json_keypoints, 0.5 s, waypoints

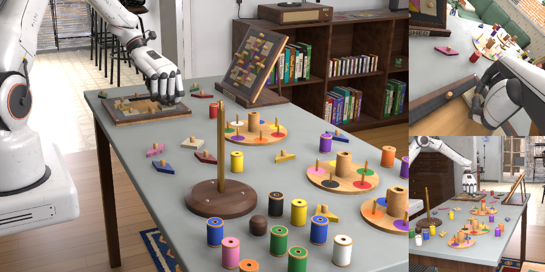R 540 336 783, 3 -4 -100, 47 -88 5, 0, tips 24 51 154, 26 79 157, 9 64 89, -14 61 79, -31 59 72. Base. Camera 75 -1003 1246, 38 85 -37, 91 -41 -1
{"arm": {"points": [536.3, 340.8, 903.3, 535.4, 344.4, 782.9, 544.8, 326.7, 784.0], "thumb": [24.4, 50.9, 154.4], "index": [26.4, 79.1, 156.8], "middle": [9.1, 64.4, 88.8], "ring": [-14.5, 61.0, 79.5], "little": [-31.3, 59.4, 72.4]}, "base": [0.0, 0.0, 0.000]}

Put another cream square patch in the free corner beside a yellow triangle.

{"arm": {"points": [537.7, 339.4, 894.9, 536.8, 343.2, 774.6, 546.3, 325.2, 775.6], "thumb": [25.6, 56.1, 151.7], "index": [27.3, 73.6, 154.2], "middle": [9.1, 64.5, 88.7], "ring": [-14.8, 61.5, 79.1], "little": [-30.7, 59.3, 72.4]}, "base": [0.0, 0.2, 0.000]}
